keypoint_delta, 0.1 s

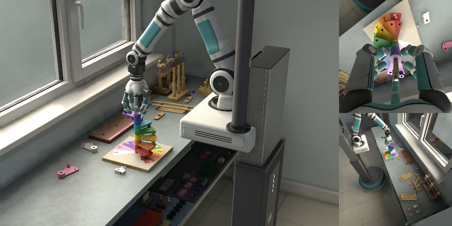R -145 903 2026, -1 100 -1, -94 -1 34, 49, tips 0 -33 147, 31 -10 147, 18 26 147, -20 27 146, -30 -10 146. Base. Camera 1865, 0 41 91, 100 0 0

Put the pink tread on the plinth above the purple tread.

R499460500511500496492501503t500495500i505498500m503504500r498503500l494498500 B500500500
